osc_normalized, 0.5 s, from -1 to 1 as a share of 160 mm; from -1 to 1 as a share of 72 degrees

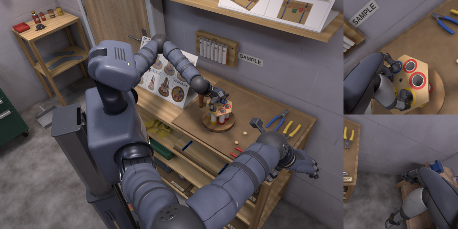R 505 -328 306, 0 0 -100, 100 0 0, 96, tips 15 -12 123, 21 106 124, 4 106 125, -13 107 122, -28 104 102. L 510 198 116, 6 -7 -100, -86 -51 -2, 29, tips 16 -17 107, 16 -77 109, 6 -45 63, -10 -42 56, -22 -42 51. Base. Camera 113 -656 1004, 13 70 -70, 96 -27 -9

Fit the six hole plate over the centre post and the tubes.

[0.000, 0.000, 0.000, 0.000, 0.000, 0.000, -1.00, 0.000, 0.000, 0.000, 0.000, 0.000, 0.000, 0.000, 0.000, 0.000, 0.000, 0.000, 0.000, 0.000, 0.000, 0.000, 0.004, -0.001, -0.002, 0.000, 0.000, 0.000, 0.38, 0.000, 0.026, 0.006, 0.000, -0.025, 0.015, 0.000, 0.000, 0.000, 0.004, -0.001, -0.003, 0.000, 0.000, 0.000, 0.000, 0.000, 0.000]
